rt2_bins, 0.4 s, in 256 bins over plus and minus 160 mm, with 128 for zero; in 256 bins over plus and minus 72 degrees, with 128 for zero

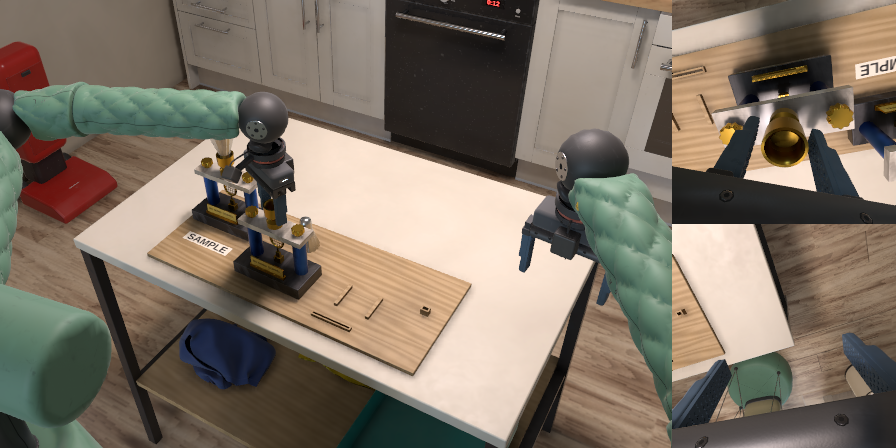R 719 -366 273, 0 0 -100, 0 -100 0, 110. L 688 186 170, 0 0 -100, 34 94 0, 48. Camera -62 -562 1013, 60 48 -64, 60 -80 -3

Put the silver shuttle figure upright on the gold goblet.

0 133 152 129 131 130 126 93 127 130 151 128 128 129 143
